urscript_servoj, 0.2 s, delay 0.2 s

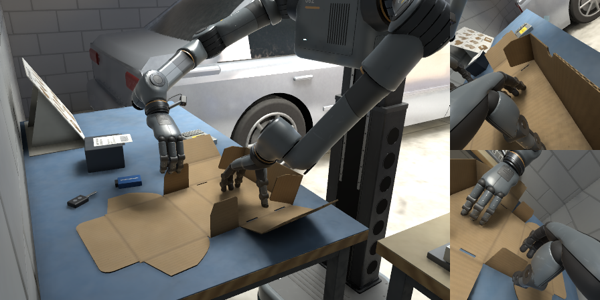R joints 52 38 -63 59 -69 49 102, 603 -39 883, 10 8 -99, 9 99 9, 38, tips 17 18 124, 26 74 125, 6 71 125, -15 71 121. L joints 71 58 -119 97 -12 13 71, 450 96 815, 2 -3 -100, -12 99 -3, 96, tips 17 13 122, 29 -106 123, 6 -105 123, -18 -107 121. Torso joints 727. Base. Camera 976 832 1306, -49 -79 -38, -85 53 -1
servoj([0.9006, 0.6559, -1.1060, 1.0347, -1.1970, 0.8603, 1.7746]) # right
rq_move(155) # right
set_thumb([0.017, 0.018, 0.124]) # right
set_index([0.026, 0.074, 0.125]) # right
set_middle([0.006, 0.071, 0.125]) # right
set_ring([-0.015, 0.071, 0.121]) # right
servoj([1.2410, 1.0091, -2.0855, 1.6902, -0.2169, 0.2327, 1.2353]) # left
rq_move(0) # left
set_thumb([0.017, 0.013, 0.122]) # left
set_index([0.029, -0.106, 0.123]) # left
set_middle([0.006, -0.105, 0.123]) # left
set_ring([-0.018, -0.107, 0.121]) # left
set_torso([0.727])
set_base([0.000, 0.000, 0.0000])

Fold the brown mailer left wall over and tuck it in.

servoj([0.8782, 0.5889, -1.1071, 0.9283, -1.1767, 0.8503, 1.6905]) # right
rq_move(196) # right
set_thumb([0.017, 0.026, 0.124]) # right
set_index([0.025, 0.064, 0.125]) # right
set_middle([0.006, 0.063, 0.125]) # right
set_ring([-0.014, 0.063, 0.121]) # right
servoj([1.2516, 0.9699, -2.1196, 1.6542, -0.2116, 0.2305, 1.2559]) # left
set_thumb([0.018, 0.012, 0.122]) # left
set_middle([0.006, -0.108, 0.125]) # left
set_torso([0.725])
set_base([0.000, 0.000, -0.0003])
